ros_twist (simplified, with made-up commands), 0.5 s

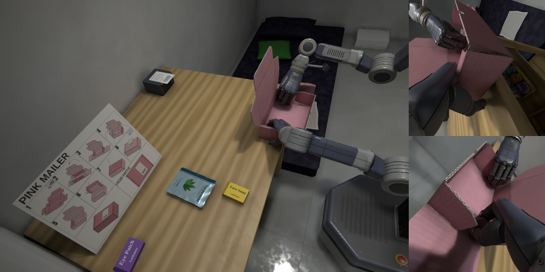R 560 -144 800, 24 2 -97, 4 100 3, 0, tips 20 43 122, 21 55 127, 5 52 125, -12 48 121, -27 47 109. L 570 86 799, 55 -6 -83, 2 100 -6, 26, tips 15 -26 124, 21 -67 125, 4 -67 126, -13 -68 121, -28 -70 109. Base. Camera 474 750 1613, 34 -56 -76, -91 -38 -14

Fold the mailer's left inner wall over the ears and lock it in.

right_twist: {linear: {x: 0.002, y: 0.000, z: -0.002}, angular: {x: 0.00, y: 0.00, z: 0.00}}
right_gripper: {position: 0.000}
right_thumb: {thumb_x: 0.000, thumb_y: 0.000, thumb_z: 0.000}
right_index: {index_x: 0.000, index_y: 0.000, index_z: 0.000}
right_middle: {middle_x: 0.000, middle_y: 0.000, middle_z: 0.000}
right_ring: {ring_x: 0.000, ring_y: 0.000, ring_z: 0.000}
right_little: {little_x: 0.000, little_y: 0.000, little_z: 0.000}
left_twist: {linear: {x: 0.001, y: 0.002, z: 0.052}, angular: {x: -0.22, y: 0.05, z: -0.15}}
left_gripper: {position: 0.033}
left_thumb: {thumb_x: 0.000, thumb_y: 0.000, thumb_z: 0.000}
left_index: {index_x: 0.000, index_y: -0.002, index_z: -0.001}
left_middle: {middle_x: 0.000, middle_y: 0.000, middle_z: 0.000}
left_ring: {ring_x: 0.000, ring_y: 0.000, ring_z: 0.000}
left_little: {little_x: 0.000, little_y: 0.000, little_z: 0.000}
cmd_vel: {linear: {x: 0.000, y: 0.000}, angular: {z: 0.000}}
